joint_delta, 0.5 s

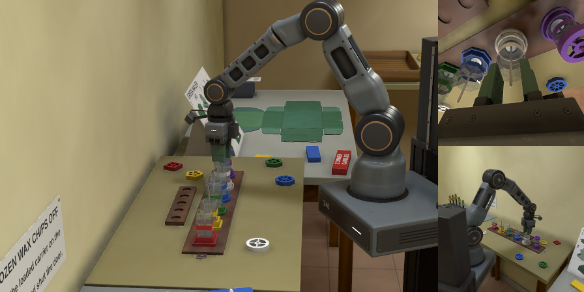R joints 37 22 109 0 49 2, 401 -260 103, 0 0 -100, -63 -78 0, 28. Torso joints 496. Base. Camera 955 1569 758, -27 -91 -31, -95 30 -3

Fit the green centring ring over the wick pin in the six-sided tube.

R500499499500501500539
